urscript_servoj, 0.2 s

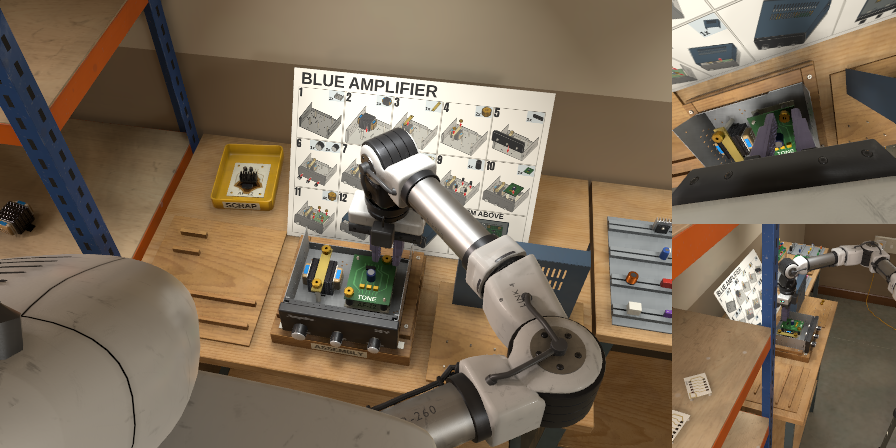R joints 64 94 -92 107 -87 87 -135, 718 -93 88, 0 1 -100, -6 -100 -1, 22. Torso joints 676. Base. Camera 75 -190 961, 61 17 -77, 21 -98 -4
servoj([1.1244, 1.6334, -1.6051, 1.8611, -1.5177, 1.5140, -2.3490])
rq_move(203)
set_torso([0.676])
set_base([0.000, 0.000, 0.0000])

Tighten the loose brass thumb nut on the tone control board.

servoj([1.1223, 1.6331, -1.6047, 1.8637, -1.5244, 1.5184, -2.6756])
rq_move(238)
